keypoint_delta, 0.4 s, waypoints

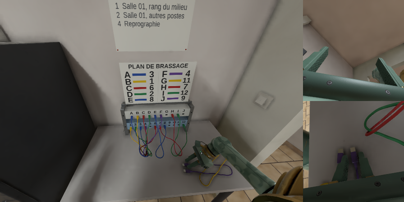R 217 620 309, -65 76 -5, -7 0 100, 24. L -390 165 -78, 13 -99 6, 78 6 -63, 110. Base. Head -25 32. Camera 1467, 0 53 85, 100 0 0

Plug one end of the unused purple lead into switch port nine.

R504513500491491499491491499 L500500500 B500500500
